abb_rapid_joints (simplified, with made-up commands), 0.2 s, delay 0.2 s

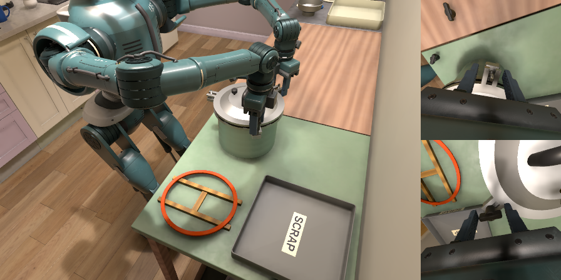R joints 101 16 -105 81 -78 80 63, 503 -40 949, 1 -1 -100, -1 100 -1, 52. L joints 93 40 -98 92 92 -84 -68, 501 194 924, 0 0 -100, 87 -49 -1, 47. Torso joints 376. Base. Camera 671 -633 1486, -34 63 -70, 90 44 -5
T_ROB_R: MoveAbsJ [101.2,15.5,-105.1,81.1,-78.0,80.2,62.9], v10, fine, tool0;
T_ROB_R: g_MoveTo 51.6;
T_ROB_L: MoveAbsJ [93.0,40.1,-97.8,91.6,92.2,-84.5,-68.4], v10, fine, tool0;
T_ROB_L: g_MoveTo 47.5;
Set_torso [376.2];
Set_base [0.0,0.0,0.0];

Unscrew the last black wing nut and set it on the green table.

T_ROB_R: g_MoveTo 28.6;
T_ROB_L: MoveAbsJ [92.6,40.0,-97.9,91.6,91.8,-84.0,-68.3], v10, fine, tool0;
T_ROB_L: g_MoveTo 7.5;
Set_base [0.0,-0.1,0.0];
